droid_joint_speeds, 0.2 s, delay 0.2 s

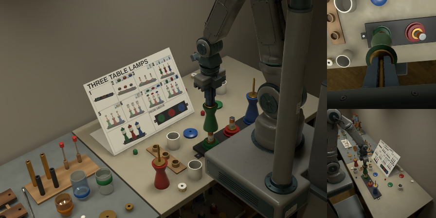R joints 0 10 4 144 -1 27 5, 352 19 1005, 0 0 -100, -1 -100 0, 8. Torso joints 607. Base. Camera -610 907 1899, 67 -47 -57, -62 -78 -7

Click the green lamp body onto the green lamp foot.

[0.00, 0.16, -0.01, 0.02, -0.02, -0.17, 0.00, 1.00, 0.000, 0.000, 0.000, 0.00]
